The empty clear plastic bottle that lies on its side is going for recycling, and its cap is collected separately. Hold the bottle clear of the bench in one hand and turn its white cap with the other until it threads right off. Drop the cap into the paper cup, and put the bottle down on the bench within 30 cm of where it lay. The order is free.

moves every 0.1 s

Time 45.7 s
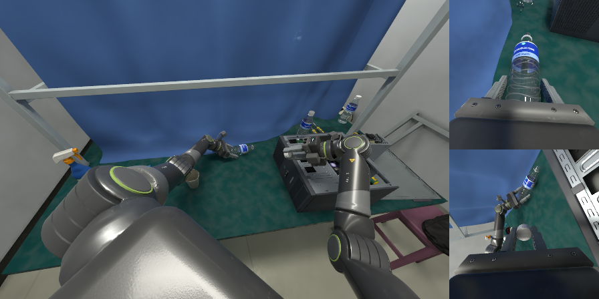C545 R560611356433560544557579479030e573603267 L513669413576561523529500404079e451610334

hold
L500498498
hold
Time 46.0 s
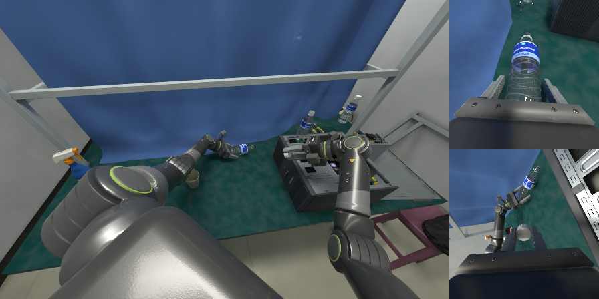C545 R560611356433560544557579479030e573603267 L513669413575561523529500404081e451610334

L498494498
L495485496
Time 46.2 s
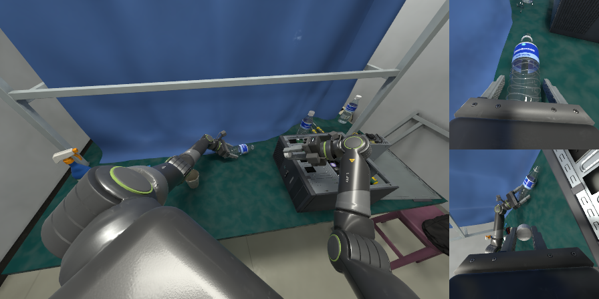C545 R560611356433560544557579479030e573603266 L512668413575562523529500404081e451610334

L491474494
R500499498 L489462492501501500500
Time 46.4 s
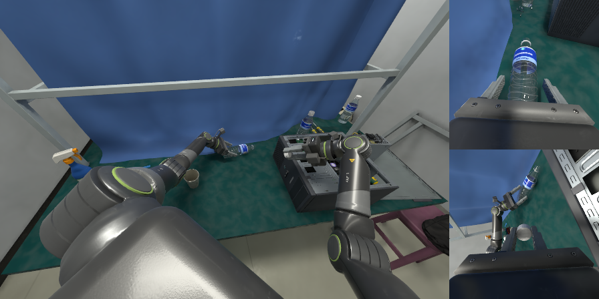C545 R560611356433560544557579479030e573603266 L510661412575562523529500404081e445612332

L494454488501505500500
L505451483502510500500
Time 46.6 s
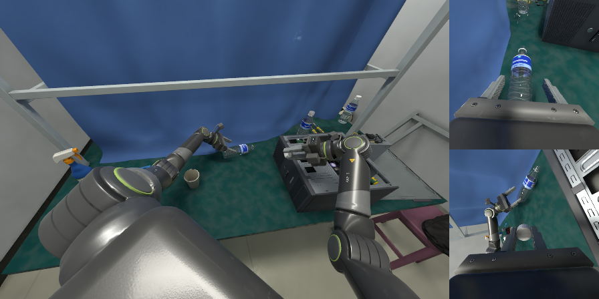C545 R560611356433560544557579479030e573603267 L509651410576562520525501403081e439612331

L516453477503513500500
L524458471503515500500
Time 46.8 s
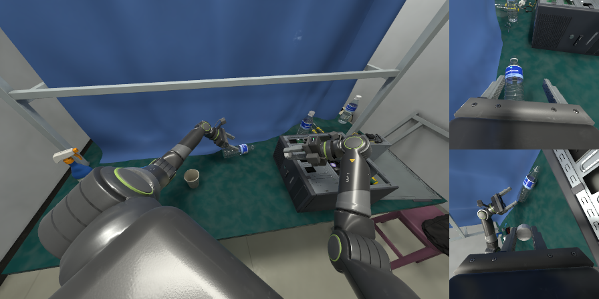C545 R560611356433560544557579479030e573603267 L514641404578561514515504401081e437610331

L529464467502517500500
L532468464501517501500
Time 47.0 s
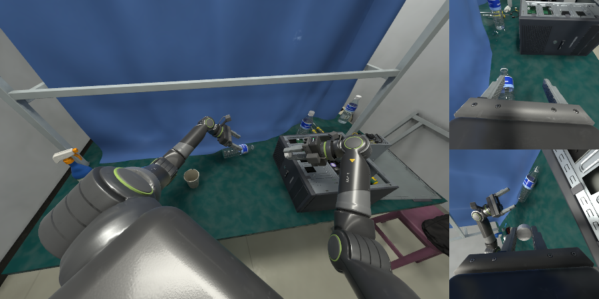C545 R560611356433560544557579479030e573603267 L520634397579562505502505400081e438610332

L532470462501517501496
L531471460500517500500
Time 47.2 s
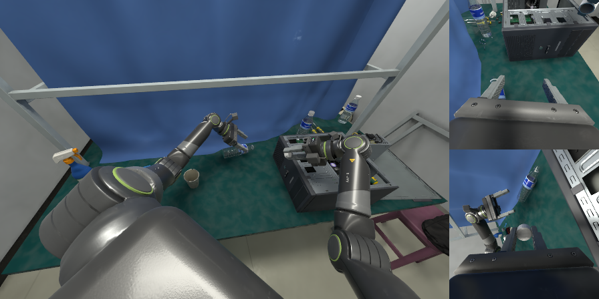C545 R560611356433560544557579479030e573603267 L527628389578562495490506401081e442610333

L528470460500517500500
L527469460501516500500
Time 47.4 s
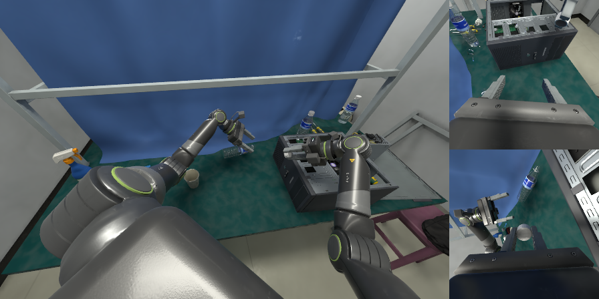C545 R560611356433560544557579479030e573603267 L532622381577563486477506403077e446611333

L527468461502515499496
L529468462502514499496
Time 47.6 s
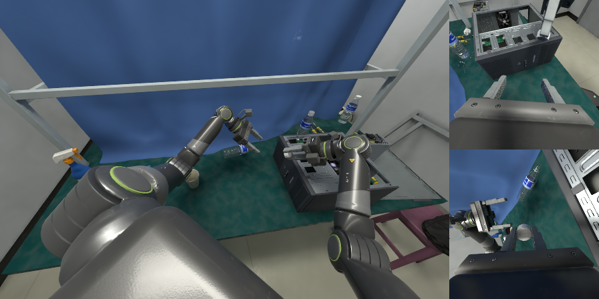C545 R560611356433560544557579479030e573603267 L539615372575562479467508406073e451611334

L531470465502513498496
L533473469501511498496
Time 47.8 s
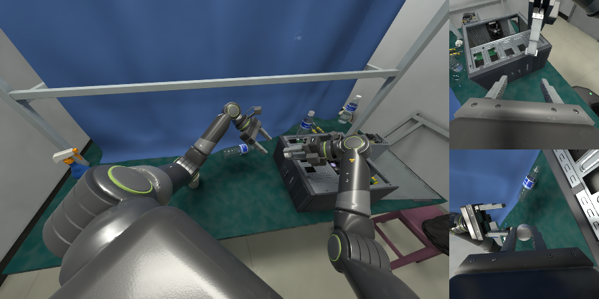C545 R560611356433560544557579479030e573603267 L545609365574562473459510409069e458611334

L530479475500508498496
L523484481500505498496
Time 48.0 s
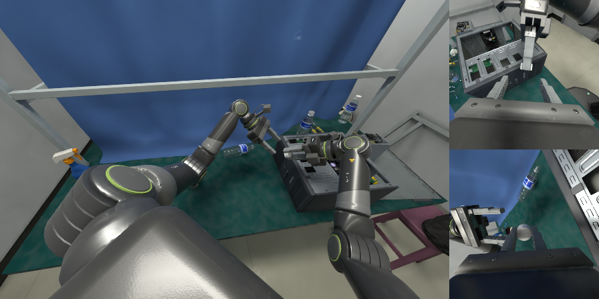C545 R560611356433560544557579479030e573603267 L552605361573561469454510412065e466610334

L513490488500503499496
L505495494501501500496
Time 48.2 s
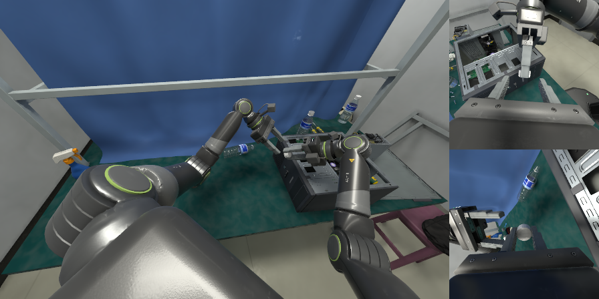C545 R560611356433560544557579479030e572603267 L554603359573561468453511413061e469610333

L500499498500500500496
L499500499500500500496
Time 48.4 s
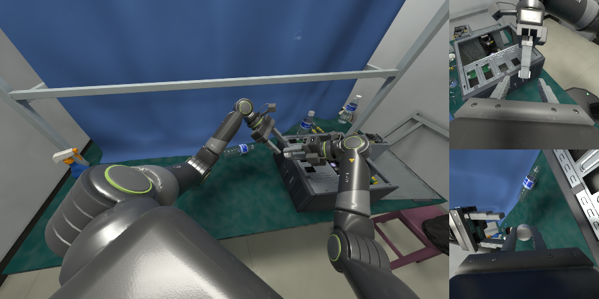C545 R560611356433560544557579479030e573603267 L554603359573561468453511412057e470610333

hold
L504502497500500500496
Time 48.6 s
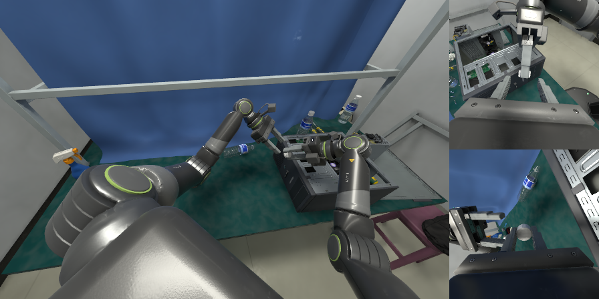C545 R560611356433560544557579479030e573603267 L554603359573561468453511413053e470610333

L509506494
L514511491500500499496
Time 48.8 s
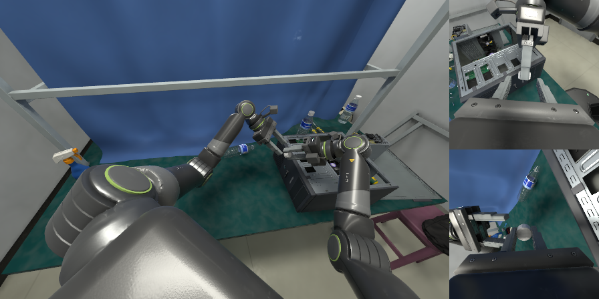C545 R560611356433560544557579479030e573603267 L556605358573560468453511413049e471610332

L517514490
L517514491500501500496
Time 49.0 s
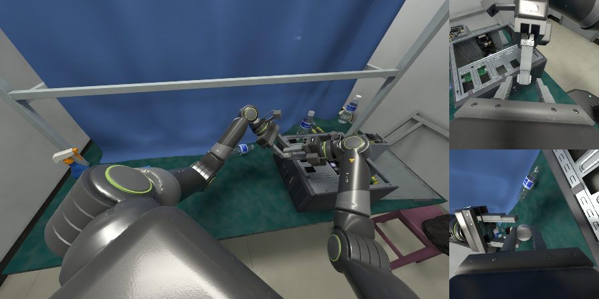C545 R560611356433560544557579479030e573603267 L560609356573560468453511413045e474612329

L514511492
L509507495501500500496
